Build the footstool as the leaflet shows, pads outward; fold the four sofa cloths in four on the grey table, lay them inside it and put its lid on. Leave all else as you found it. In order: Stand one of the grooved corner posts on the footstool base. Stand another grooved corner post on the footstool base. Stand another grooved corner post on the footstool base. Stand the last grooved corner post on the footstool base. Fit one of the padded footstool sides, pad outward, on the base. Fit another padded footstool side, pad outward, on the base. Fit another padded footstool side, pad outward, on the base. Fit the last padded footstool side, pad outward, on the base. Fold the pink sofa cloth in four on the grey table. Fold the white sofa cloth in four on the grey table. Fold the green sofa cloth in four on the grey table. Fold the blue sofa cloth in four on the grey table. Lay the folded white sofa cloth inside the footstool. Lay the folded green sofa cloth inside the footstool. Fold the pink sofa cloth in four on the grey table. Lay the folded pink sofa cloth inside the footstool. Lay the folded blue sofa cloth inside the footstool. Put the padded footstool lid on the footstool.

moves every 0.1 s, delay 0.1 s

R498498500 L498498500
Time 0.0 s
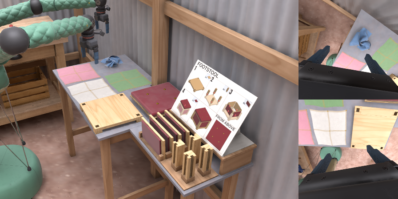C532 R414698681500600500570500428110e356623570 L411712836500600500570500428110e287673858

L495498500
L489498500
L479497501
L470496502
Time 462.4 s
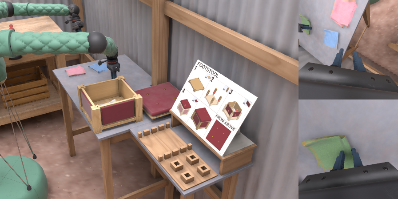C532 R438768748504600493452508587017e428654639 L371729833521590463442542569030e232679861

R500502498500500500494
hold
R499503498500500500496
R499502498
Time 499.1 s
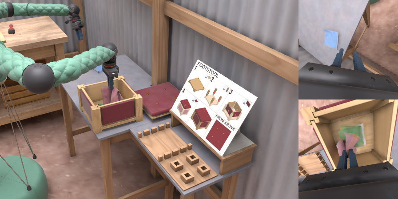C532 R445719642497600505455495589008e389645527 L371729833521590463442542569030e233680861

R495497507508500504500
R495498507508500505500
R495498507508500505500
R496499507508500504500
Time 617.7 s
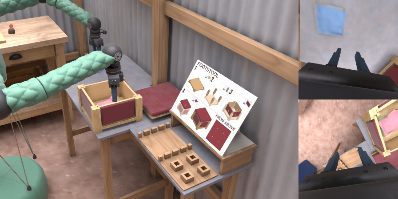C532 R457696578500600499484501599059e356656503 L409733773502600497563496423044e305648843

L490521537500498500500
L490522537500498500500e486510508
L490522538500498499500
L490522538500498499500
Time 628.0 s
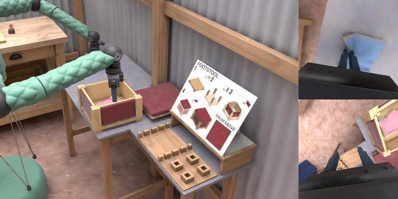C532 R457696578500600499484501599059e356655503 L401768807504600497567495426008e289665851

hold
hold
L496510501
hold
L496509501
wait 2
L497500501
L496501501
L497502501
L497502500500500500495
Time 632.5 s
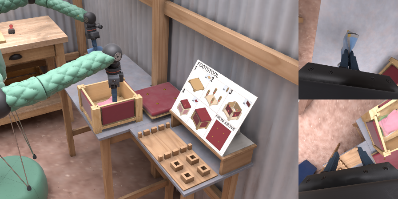C532 R457696578500600499484501599059e356655503 L403732796512598484562480424004e282653855

hold
hold
hold
hold
hold
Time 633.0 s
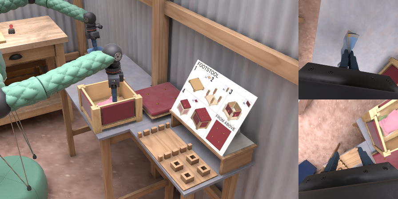C532 R457696578500600499484501599059e356655503 L403732796512598484562480424004e282653855

hold
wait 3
L499495496
L500490492
L502484487501501500500
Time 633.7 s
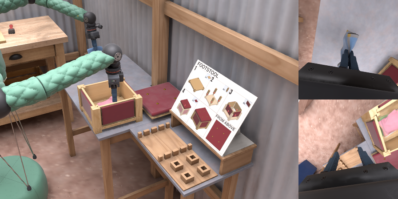C532 R457696578500600499484501599059e356655503 L403730794512598484562480424004e282652855

L503479481501502500500
L504474476501502501500e520488491
L504471473500502501500e522485490
L505468471500503500500
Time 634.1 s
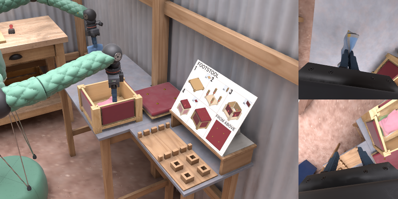C532 R457696578500600499484501599059e356656503 L405720785511598485560481422004e288646852

L505469470501503500500
L505471469501502501500
L506475468500502501500
L507480466500502500500
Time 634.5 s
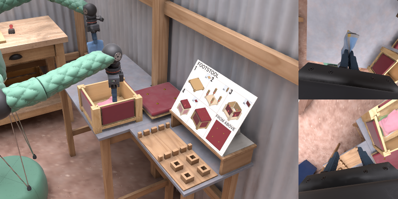C532 R457696578500600499484501599059e356656503 L408709771510598486557483420004e297641848

L507485464500502500500
L508489462499502500500e530495482
L509492460499502499500e531494480
L509493460e532499479
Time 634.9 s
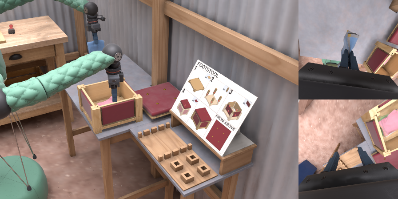C532 R457696578500600499484501599059e356655503 L412704755510598485555482418004e307637841

L508494460499502499500e531500478
L509492460e532500476
L509494460e532502475
L509493460500502499500e532500473
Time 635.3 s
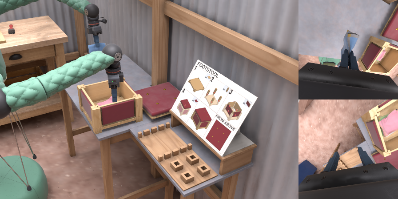C532 R457696578500600499484501599059e356655503 L417702737510598484553481417004e319636833

L508493460e531499472
L508492459499502500500e530501472
L509492459e530500470
L509494460499502499500
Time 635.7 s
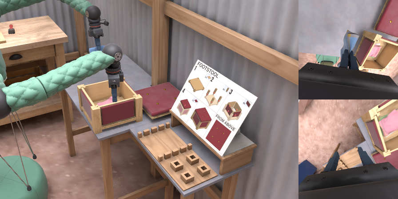C532 R457696578500600499484501599059e356655503 L421699719509598483551481416004e330634822

L509494460
L509493459499501499500
L509494460499502499500
L509494459
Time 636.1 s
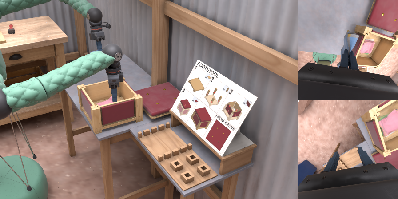C532 R457696578500600499484501599059e356655503 L426697702510598482548480415004e340634810

L510495460499501499500
L511497459498501499500
L511499460498501499500e523505464
L512499461498501498500
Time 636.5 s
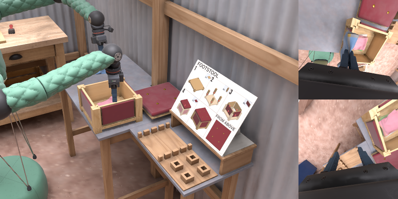C532 R457696578500600499484501599059e356655503 L431697684510597480547478415004e350634797

L512499460498501498500
L512501460498501498500
L513501461498501498500
L513500461498501498500
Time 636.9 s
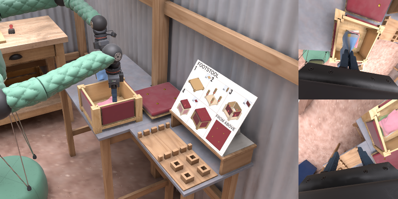C532 R457696578500600499484501599059e356655503 L438697667512597478545475414004e357636783

L512500459497501498500
L512501461497501497500
L512504462497500497500
L511509466497500497500
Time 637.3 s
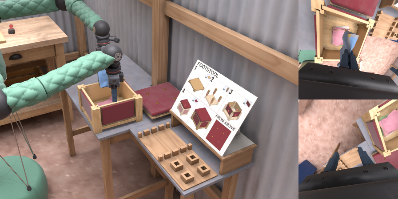C532 R457696578500600499484501599059e356655503 L444699650514595474544470415004e363639769

L510516470496501497500
L508523476495500497500
L507528480494500497500
L506529484494500496500
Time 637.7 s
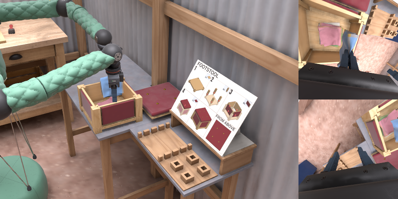C532 R457696578500600499484501599059e356655503 L448709638517593468542463417004e365648760

L505525488494500496500
L502519491496500497500
L501511494498500498500
L499505497499500499500
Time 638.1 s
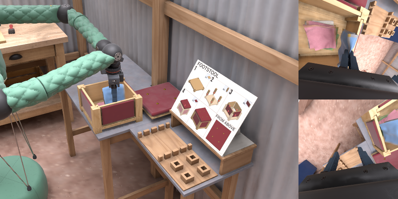C532 R457696578500600499484501599059e356655503 L450718634521590462541457419004e366655759

hold
L499498501
hold
hold
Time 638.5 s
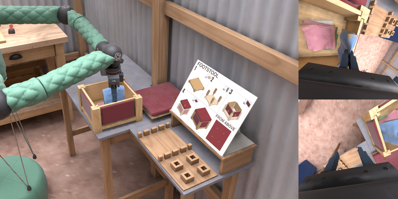C532 R457696578500600499484501599059e356655503 L450719634521590462541456420004e366656759

hold
hold
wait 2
L498500500
L498503501
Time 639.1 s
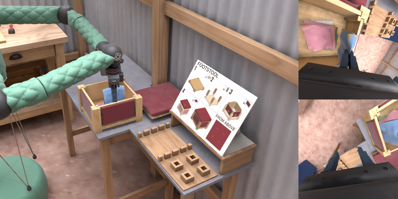C532 R457696578500600499484501599059e356655503 L450719634521590462541456420004e366656759

L498507501499500500500
L498511501
L497514501499500499500
L496514502e500512495
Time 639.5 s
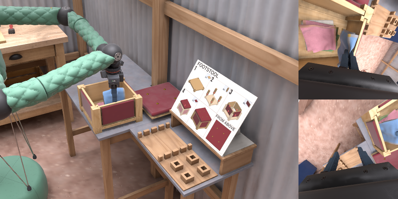C532 R457696578500600499484501599059e356655503 L450724634521590461540456420004e365659759

L494511506e500508498
L492505511
L490503516
L489502518501501501500
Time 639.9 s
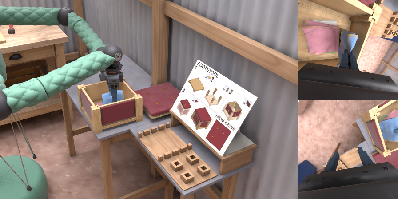C532 R457696578500600499484500599059e356655503 L447728638522589461540455420004e364660764

L489503517502501502500
L490505516504500502500
L491508515505500503500
L491509514506500503500
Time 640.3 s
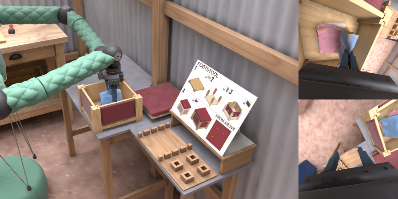C532 R457696578500600499484501599059e356655503 L444731645519592465541461418004e363659768

L491510513506500503500
L492510512506500503500
L493510511507500504500
L494510509507500504500
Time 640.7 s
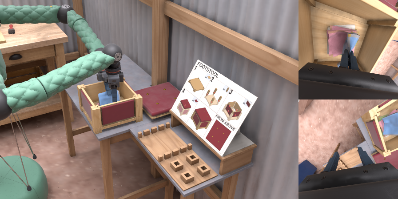C532 R457696578500600499484501599059e356655503 L441736650514596474543470415004e363658768

L494511508506500503500
L494511508506500503500
L494511508507500503500
L495511508507500503500
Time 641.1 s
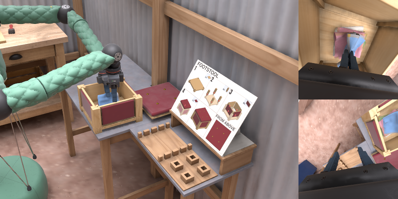C532 R457696578500600499484501599059e356655503 L439742653509598483544481412004e364657765

L495512507506500503500
L495512506506500504500
L496511505505500503500
L496509505505500502500
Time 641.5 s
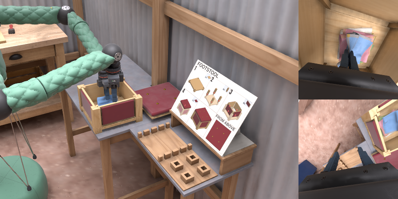C532 R457696578500600499484501599059e356655503 L438747656504600492545491411004e365658761

L497506504
L497503503502500501500
L498501502
hold
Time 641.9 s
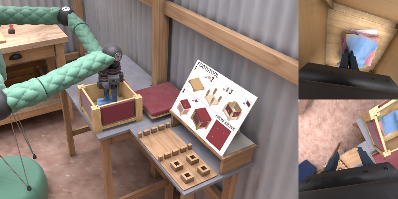C532 R457696578500600499484501599059e356655503 L437750657502600495545495411004e365658760

hold
hold
L498499500500500500516
hold
hold
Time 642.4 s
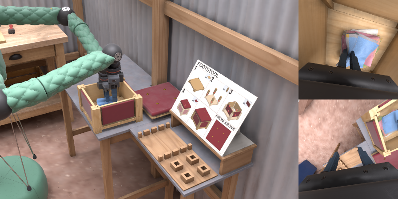C532 R457696578500600499484501599059e356655503 L437750657502600495545495411020e365659760

hold
L499498501500500500530
L499497501
hold
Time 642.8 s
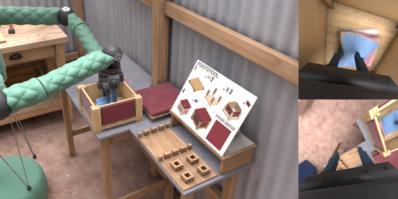C532 R457696578500600499484501599059e356655503 L437750657502600495545495411050e365659760

hold
L499496500
L499491500501500500500
L498485500502500500500
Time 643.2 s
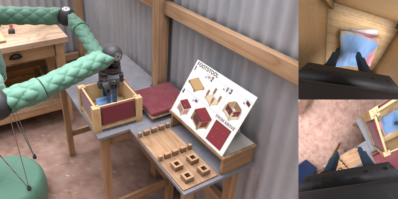C532 R457696578500600499484501599059e356655503 L437748657502600496545495411050e365658760

L498478500503500501500
L498471501
L497466502502500501500
L497462504
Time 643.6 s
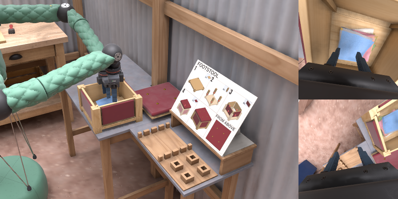C532 R457696578500600499484501599059e356655503 L437737658501600499545499411050e365650759

L496463503
L497464504
L497469504
L497476503
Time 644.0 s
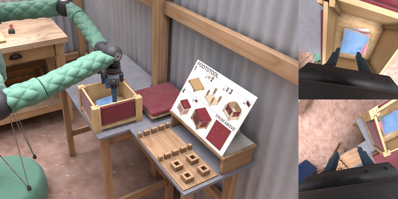C532 R457696578500600499484501599059e356655503 L436723659501600500545499411050e365642762

L498482502
L498489501
L499494501
hold
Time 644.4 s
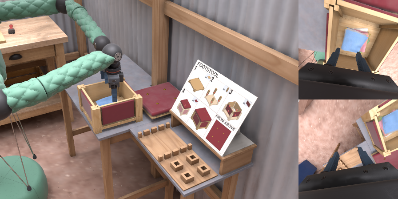C532 R457696578500600499484501599059e356655503 L436718659500600500545499411050e364640763

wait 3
R498498501 L498498501
R498498502 L497498501 B500499500
R498498502 L497498502 B500498500
R497498502 L498499502 B500497500
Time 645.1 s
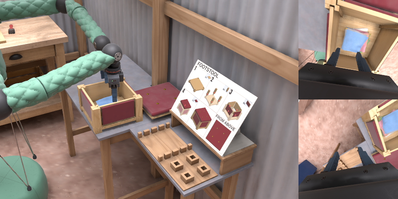C532 R457696578500600499484501599059e357655503 L436718659500600500545499411050e364640763

R497498503 L498499503 B500497500
R497498503 L497499503 B500497500
R496498504 L496498505 B500496500
R496498505 L496498505 B500495500
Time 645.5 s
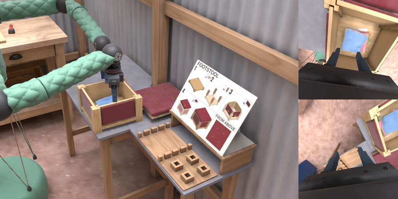C532 R457696578500600499484501599059e357655501 L436718659500600500545500411050e365640763

R496498505 L496498505 B500495500
R496498505 L495498505 B500494500
R495498506 L495498506 B500493500
R495498507 L496498506 B500493500
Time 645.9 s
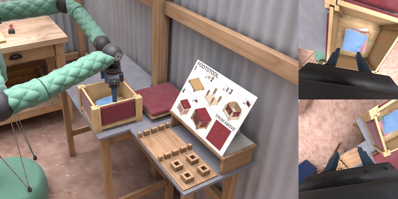C532 R457696578500600499484501599059e359655499 L436718659501600500545499411050e365639763

R495498507 L495499507 B500493500
R495497508 L494499508 B500492500
R494498508 L494498508 B500492500
R494498508 L495498508 B500491500
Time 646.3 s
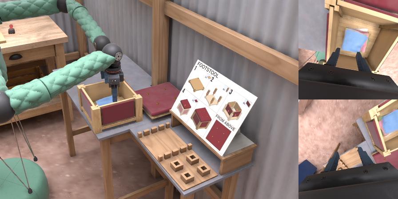C532 R457696578500600499484501599059e361654497 L436718660501600500545499411050e366639764

R494498509 L494498508 B500490500
R494498509 L494499508 B499490500
R493499509 L494499509e500501501 B499490500
R492498510 L493498510 B500489500
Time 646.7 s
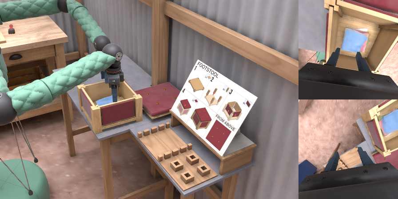C532 R457696578500600499484501599059e364654493 L436718659500600500545500411050e366638763

R493498511 L493498511 B500488500
R494499511 L493500511 B500488500
R493498511 L493499511 B500488500
R492497511 L492498511 B500488500
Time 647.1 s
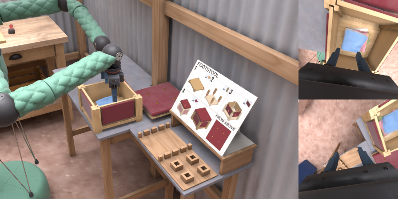C532 R457696578500600499484501599059e368653490 L436718659500600500545499411050e367637764

R492497511 L492498511 B500487501
R492498512 L492498512 B500486500
R492498513 L492498513 B500486500
R492499512 L492498512 B500486500
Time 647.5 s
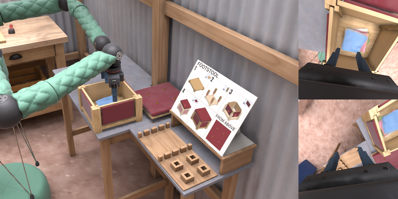C532 R457696578500600499484501599059e372652486 L436718659501600500545499411050e368637764

R491498514 L492498513 B500485500
R491498513 L491498513 B499485500
R491498514 L491498514 B499484500
R491498513 L491498514 B500484500
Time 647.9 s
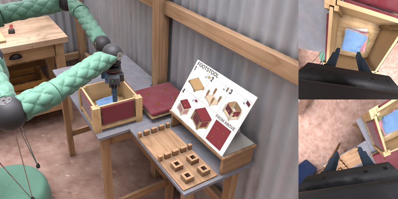C532 R457696578500600499484501599059e377651481 L436718659500600500545499411050e368636764

R491498514 L491498515 B500484500
R492498514 L492499514 B500484500
R491498515 L491499514 B500484501
R490498515 L491498515 B500484501
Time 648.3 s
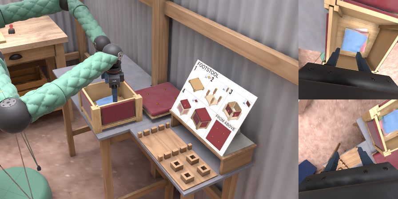C532 R458696578500600499484501599059e383650477 L436718659500600500546499411050e368636764

R490498515 L490498515 B500483500
R490498515 L490498515 B500483500
R490499514 L491499514 B499483500
R490498515 L490499515e496499506 B499482500
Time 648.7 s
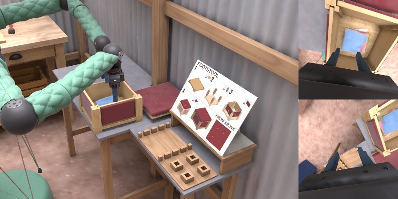C532 R458696578499600499484501599059e389649472 L436718659501600500546499411050e368636763

R490497516 L489498516e495498507 B500482500
R491498516 L491498515e495503508 B500482500
R491499516 L491500516e495505508 B500482500
R490498516 L490499516e494503509 B500482500
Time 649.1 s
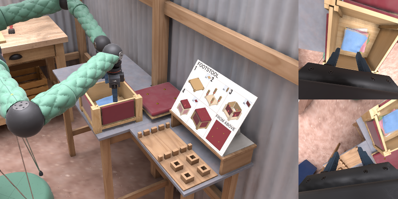C532 R458696578500600499484501599059e397647468 L436718659500600500546500411050e367634762

R489498516 L489498516 B500482500
R490498515 L489498515 B500482500
R490498516 L490498516 B500482500
R490498516e512493510 L490498516 B499482500
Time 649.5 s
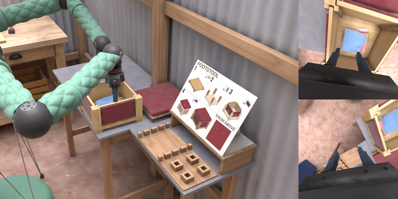C532 R458696578500600499484501599059e404645464 L436718659501600500546499411050e366634762

R490498516e513491511 L490499515 B499482501
R489498515e512492510 L490499516 B500482501
R490499516e513492511 L491498515 B500482500
R490499516 L491499516 B500482500
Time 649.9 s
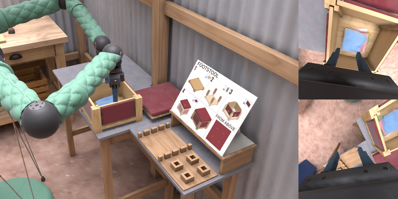C532 R458696578500600499484501599059e412642461 L436718659501600500546499411050e365633760

R490498515 L490499515 B500482500
R490498515 L490498515 B500482500
R490498515 L490498516 B500482500
R490498515 L490498515 B500483500
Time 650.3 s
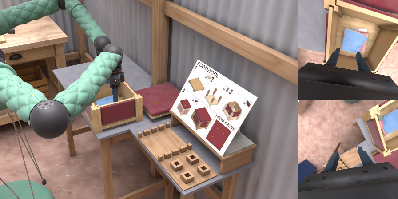C532 R458696578499600499484501599059e420640458 L436718659500600500546499411050e364633759

R491498516 L490499515 B499483500
R490498516 L490499515 B499483500
R490498514 L491499515 B500483500
R490498514 L491498515 B500483500
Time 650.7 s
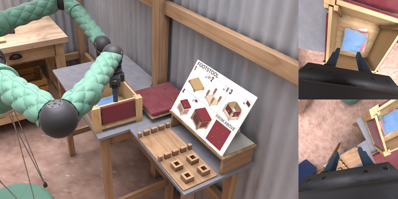C532 R458695578500600499484501599059e428638456 L436718659501600500546499411050e362633758

R492499514 L491499514e492499507 B500484500
R491499514 L491499514 B500484500
R491498514 L491498513 B500484500
R491498514 L491498514 B500484501
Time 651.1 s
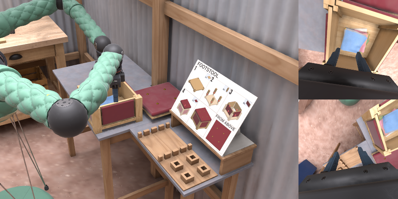C532 R458696577499600499484501599059e435636454 L436718659500600500546499411050e360632756

R491498514e512492515 L491498513 B500485501
R491498513e511492514 L491499513 B500485500
R491498512e510493512 L492499513 B500486500
R492498512 L492498512 B499486500
